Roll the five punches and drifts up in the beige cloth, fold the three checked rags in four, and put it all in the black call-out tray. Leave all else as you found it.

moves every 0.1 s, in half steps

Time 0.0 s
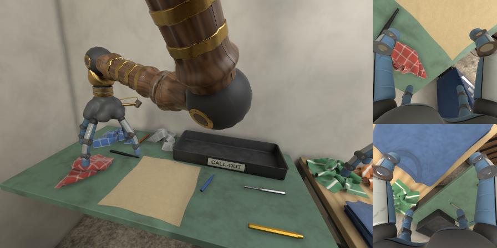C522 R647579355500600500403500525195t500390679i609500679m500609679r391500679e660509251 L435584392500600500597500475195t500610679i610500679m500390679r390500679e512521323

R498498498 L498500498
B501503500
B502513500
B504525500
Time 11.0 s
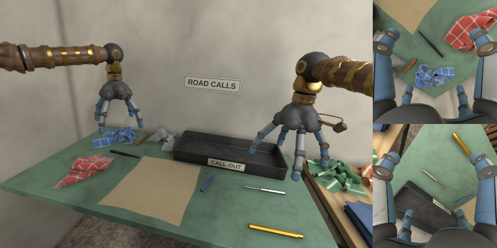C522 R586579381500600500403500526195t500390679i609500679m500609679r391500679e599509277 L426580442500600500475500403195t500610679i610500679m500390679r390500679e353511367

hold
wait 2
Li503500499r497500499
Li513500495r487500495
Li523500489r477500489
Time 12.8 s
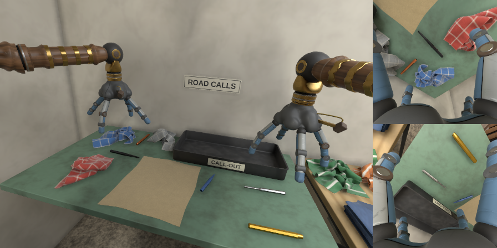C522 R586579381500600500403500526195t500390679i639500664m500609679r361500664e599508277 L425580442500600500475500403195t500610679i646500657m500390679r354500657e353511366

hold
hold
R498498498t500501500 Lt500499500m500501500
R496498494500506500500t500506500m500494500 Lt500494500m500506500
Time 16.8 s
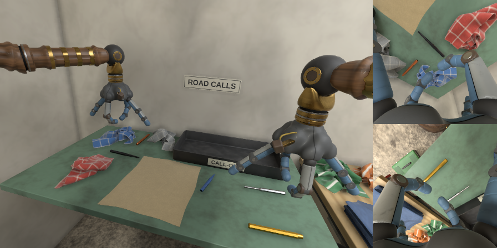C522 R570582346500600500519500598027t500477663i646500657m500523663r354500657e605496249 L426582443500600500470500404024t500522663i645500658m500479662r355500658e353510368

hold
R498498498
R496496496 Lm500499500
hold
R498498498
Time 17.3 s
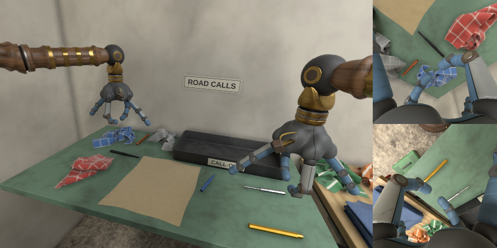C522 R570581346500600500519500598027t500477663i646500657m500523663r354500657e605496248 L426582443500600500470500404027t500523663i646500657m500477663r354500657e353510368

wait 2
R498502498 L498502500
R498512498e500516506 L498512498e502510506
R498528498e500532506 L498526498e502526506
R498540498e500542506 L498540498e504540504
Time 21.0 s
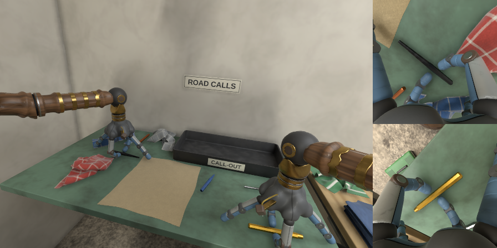C522 R570624345500600500520500598027t500477663i646500657m500523663r354500657e603530249 L426624443500600500470500404027t500523663i646500657m500477663r354500657e356543366

R498502500 L498500498
hold
hold
R498500498
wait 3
R500500498
hold
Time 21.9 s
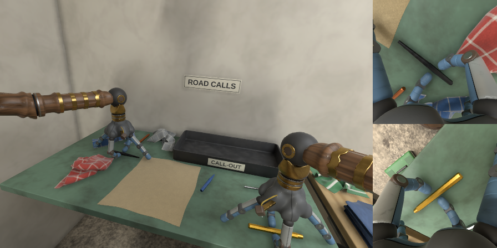C522 R570625346500600500520500598027t500477663i646500657m500523663r354500657e602531249 L426624443500600500470500404027t500523663i646500657m500477663r354500657e356543365

L498500498
R498500498
R498502498
L500500500
R498502500
hold
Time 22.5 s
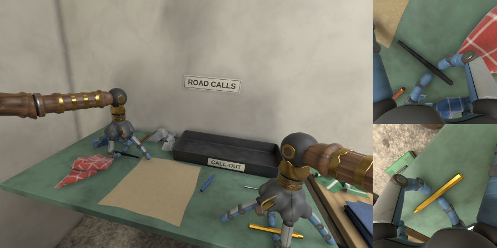C522 R570625346501600500520500598026t500477662i646500657m500523662r354500657e602531249 L426624443500600500470500404027t500523663i646500657m500477663r354500657e357543366

L498500498
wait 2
Rm500501501
hold
Rt500499501
hold
Rt500504501m500496501 Lt500494499m500505500
hold
Rt500505500m500495500 Lt500495500
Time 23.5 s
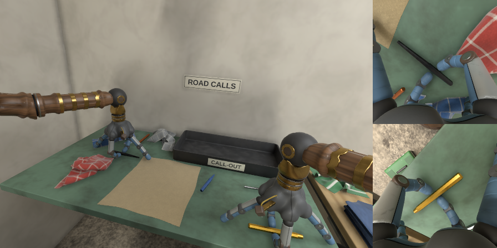C522 R570625346500600500520500598021t500480663i646500657m500520663r354500657e602531250 L426624443500600500470500404019t500519663i646500657m500480663r354500657e357544365

Rt500505500m500495500 Lt500495500m500505500
Rt500505500m500495500 L500500498t500495500m500505500
R500500498t500504500m500496500 Lt500495500m500505500
Rt500500499m500499500 Lt500501500m500502500
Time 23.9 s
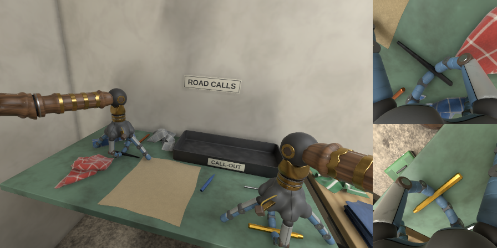C522 R570625346500600500520500598012t500485663i646500657m500516663r354500657e602531250 L426625443500600500470500404010t500514663i646500657m500484664r354500657e357544365

Rt500501498i496500504m500496497r504500504 Lt500499498i498500502m500503497r502500502
Rt500503497i493500506m500495495r507500506 Lt500497497i493500506m500506495r507500506
Ri493500506m500495496r507500506
R498500498i492500506r508500506 L498500498i492500506r508500506
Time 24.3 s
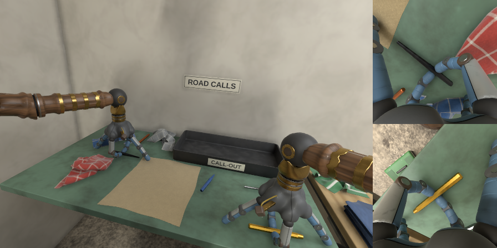C522 R570625346500600500520500598011t500485662i641500662m500515662r360500663e602531249 L426625443500600500470500404009t500514662i641500662m500485662r360500662e357544365

Ri492500506r508500506 Li492500506m500505497r508500506
Ri492500506r508500506 L498502498i492500506r508500506
R500502498i492500506r508500506 Li492500506r508500506
L498502500
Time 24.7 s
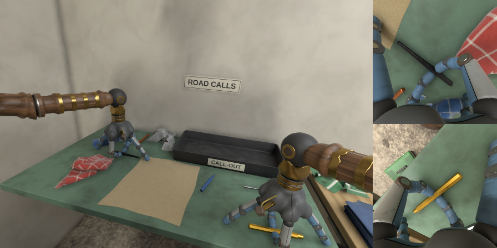C522 R570625345500600500520500598011t500485662i639500664m500515662r363500665e602531249 L426625443500600500470500405009t500514662i638500664m500485662r363500665e357544365

hold
R498500500i492500506r508500506 L500502498t500496498i492500506r508500505
L500502498
hold
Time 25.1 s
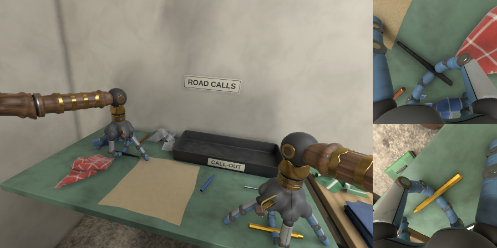C522 R570625346500600500520500598011t500485662i638500665m500515662r364500666e602531250 L426624443500600500470500404009t500514663i637500665m500485662r365500666e357544365

Li492500506m500506496r508500505
hold
R500504498i492500506m500496498
hold
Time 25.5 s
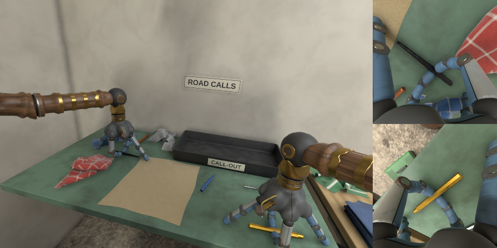C522 R570625346500600500520500598011t500485662i638500665m500515662r364500666e602531250 L426624443500600500470500404009t500514663i636500666m500485662r366500667e357544365

R500500498 L500500498t500496497r508500505
R498494498 L500496498
R498490498 L498490498r508500505
R500484498m500494496 L498484498r508500505
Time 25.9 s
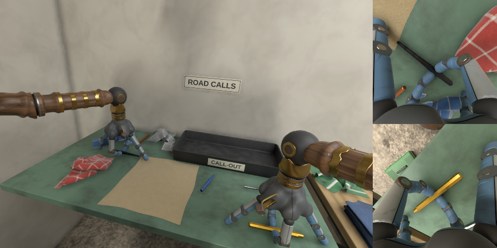C522 R570623346500600500520500598011t500485662i632500669m500516663r369500669e603530249 L426623443500600500470500404009t500514663i631500670m500485662r372500671e356543365

R500480498 L498482498r508500505
R498478498 L498480498i498500501r509500504
R498476498 L498476498r508500504
R498472500 L498472498
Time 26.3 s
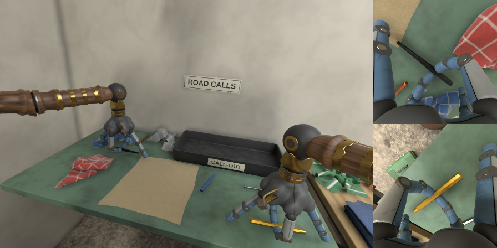C522 R570619345501600500520500598011t500485662i630500671m500515662r370500671e604529249 L426618443500600500470500404009t500514663i628500672m500485662r382500676e355543366

R498468500 L498470498i497500502r503500502
R498466498 L500466500
R498472498 L500472500
R500484500 L498486498
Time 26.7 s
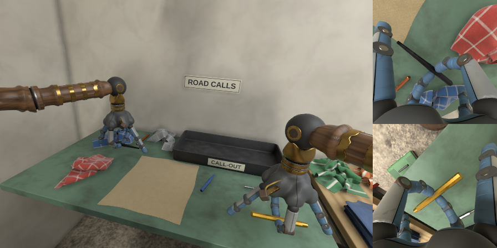C522 R570613346500600500520500598011t500485662i630500671m500515662r370500671e605527249 L426612443500600500470500405009t500514663i625500673m500485662r384500677e354541367

Li500500499
hold
L500498498i500499500
Li495500502
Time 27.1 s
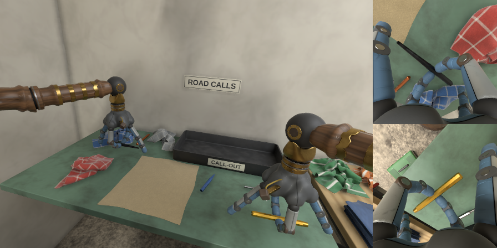C522 R570613346500600500520500598011t500485662i630500671m500515662r370500671e605527249 L426612443500600500470500404009t500514663i625500673m500485662r384500677e354541367

R496498498
R486494503 Li496500502
R473490509 Li496500502
R457488516
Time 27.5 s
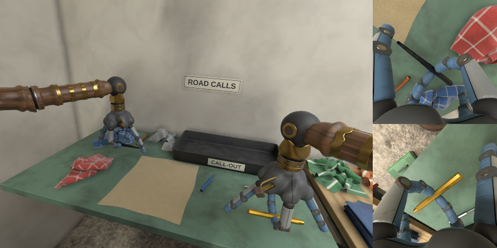C522 R567612347500600500520500598011t500485662i630500671m500515662r370500671e605528250 L426612443500600500470500404009t500514663i620500675m500485662r384500677e354541367

R443486521500502500500
R437484522
R437484522
R437486522 L498498498
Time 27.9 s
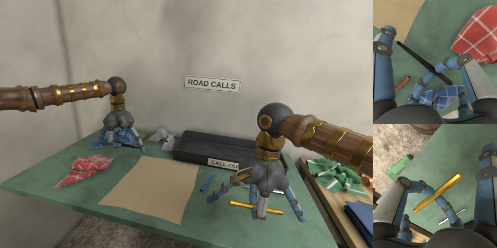C522 R553609352501600500521500598011t500485662i630500671m500515662r370500671e602534259 L426612443500600500470500404009t500514663i617500677m500485662r384500677e354541367

R439488523
R439490523500502502500
R437490522
R437492522
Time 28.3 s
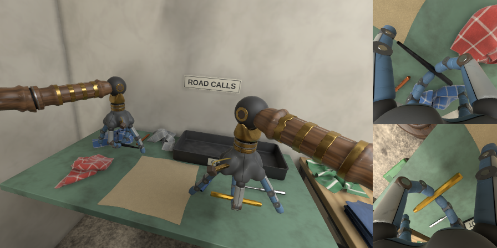C522 R541607357500600499522501598011t500485662i630500671m500515662r370500671e597540270 L426612443500600500470500404009t500514663i617500677m500485662r384500677e354541367

R437494522502500500500
R437496522
R437496520500502500500
R437496520
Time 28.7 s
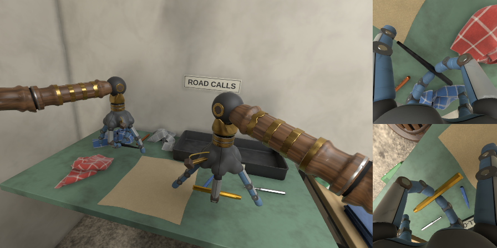C522 R525606363500600499523501597011t500485662i630500671m500515662r370500671e590547280 L426612443500600500470500404009t500514663i617500677m500485662r384500677e354541367

R437498520
R437498522502500500500
R437500522
R439500521e461516548
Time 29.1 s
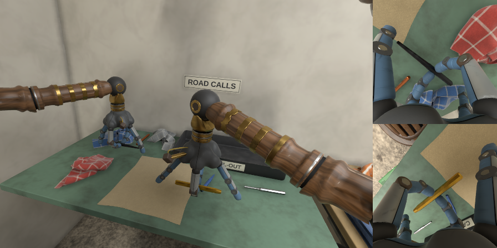C522 R511607368500600499523501597011t500485662i630500671m500515662r370500671e580552290 L426612443500600500470500404009t500514663i617500677m500485662r384500677e354541367

R439500521502502500500e479500561
R439500521e477500561
R439502521e461510550
R437502520
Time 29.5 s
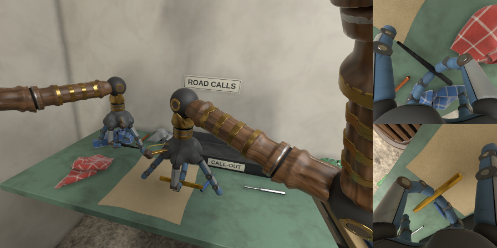C522 R497607374500600500524500597011t500485662i630500671m500515662r370500671e573554302 L426612443500600500470500404009t500514663i617500677m500485662r384500677e354541367

R437502520
R439502521
R439504521
R439506521502502500500
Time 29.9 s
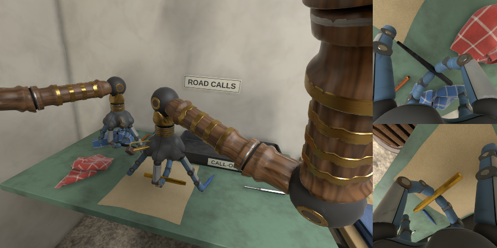C522 R483609379500600499524501597011t500485662i630500671m500515662r370500671e562557311 L426612443500600500470500404009t500514663i617500677m500485662r384500677e354541367

R441510519e456504538
R451526513e466502526
R465540508502500502500e475504511
R482540503e486504501
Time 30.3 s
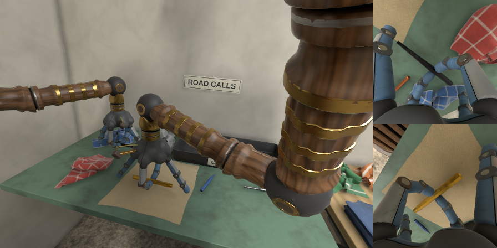C522 R474615382500600499525501597011t500485662i630500671m500515662r370500671e553558316 L426612443500600500470500404009t500514663i617500677m500485662r384500677e354541367

R494530500
R500514498
R502502498
hold
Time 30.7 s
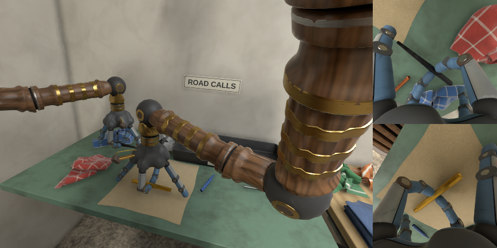C522 R473619382500600500525500597011t500485662i630500671m500515662r370500671e553559316 L426612443500600500470500404009t500514663i617500677m500485662r384500677e354541367

hold
hold
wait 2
R504498498
hold
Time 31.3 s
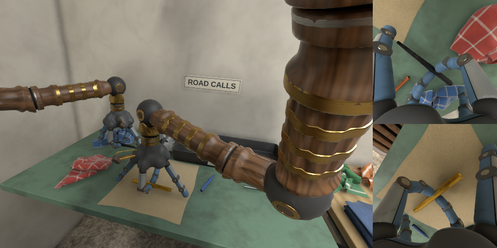C522 R473619382500600500525500597011t500485662i630500671m500515662r370500671e553559315 L426612443500600500470500404009t500514663i617500677m500485662r384500677e354541367

hold
R502496496
hold
R500498498
R500502498
R502504498
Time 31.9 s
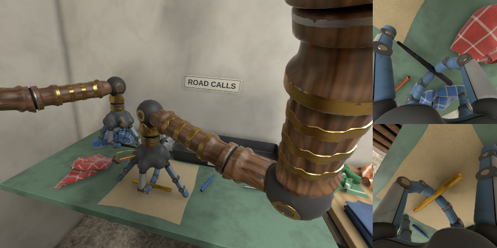C522 R473620382500600500525500597011t500485662i630500671m500515662r370500671e553559315 L426612443500600500470500404009t500514663i617500677m500485662r384500677e354541367

R502506496
R502508496500502500500
R502510496
R500508498
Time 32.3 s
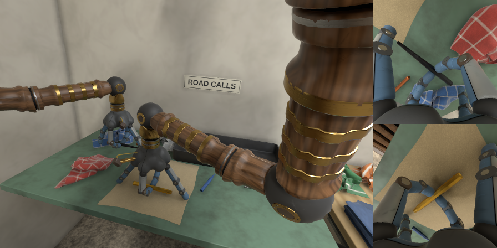C522 R473622382500600500526500597011t500485662i630500671m500515662r370500671e553559314 L426612443500600500470500404009t500514663i617500677m500485662r384500677e354541367

R500506498
hold
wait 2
R500500498
Rt500501499i504500497m500498498r496500497
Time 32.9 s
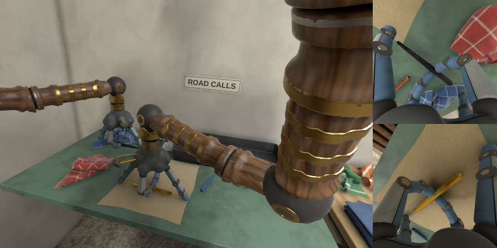C522 R473623382500600500526500597011t500485662i630500671m500515662r370500670e552559314 L426612443500600500470500404009t500514663i617500677m500485662r384500677e354541367

Rt500497500i505500496m500503499r489500492
R502500496t500494500i513500490m500506500
Rt500494501i514500489r491500493
Rr492500493
